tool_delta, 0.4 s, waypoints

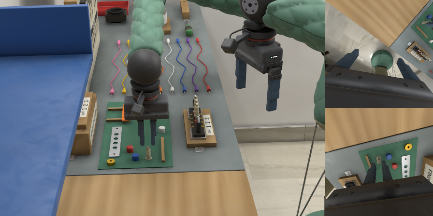R -56 732 1208, 0 100 0, -100 0 -2, 17. L 189 525 1051, 0 100 0, -41 0 91, 110. Camera 790, -1 47 88, 100 2 0

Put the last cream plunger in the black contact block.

R500500542 L500500500500500500500
